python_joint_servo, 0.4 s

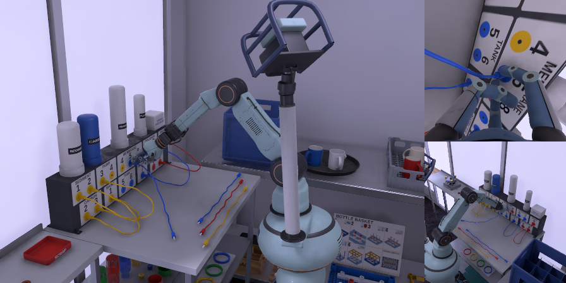R joints 9 31 96 84 15 -80, 685 -42 140, 71 15 -69, 71 -15 69, 28, tips 0 28 101, 16 9 146, -17 9 147. Torso joints 286. Base. Camera -283 1545 889, 33 -88 -33, -93 -36 2
arm.servo_j([0.150, 0.532, 1.676, 1.462, 0.266, -1.403])
arm.gripper.move(0.028)
arm.move_thumb(0.000, 0.028, 0.101)
arm.move_index(0.016, 0.009, 0.146)
arm.move_middle(-0.017, 0.009, 0.147)
torso.move(0.286)
base.move(0.000, 0.000, 0.000)

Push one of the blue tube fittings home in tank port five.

arm.servo_j([0.185, 0.413, 1.755, 1.204, 0.470, -1.366])
arm.move_thumb(0.000, 0.028, 0.102)
